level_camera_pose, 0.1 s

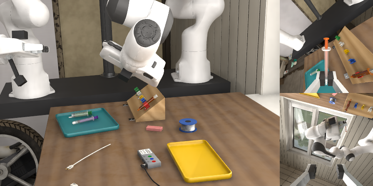R -292 164 1087, 100 0 -3, 3 26 97, 40. L -47 260 1166, -22 53 82, 85 51 -10, 5. Camera 1162, -1 27 96, 100 3 0
R427541522600500497503526597040 L488565542478553582585551490005

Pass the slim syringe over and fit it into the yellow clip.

L487567543491560579584548473000
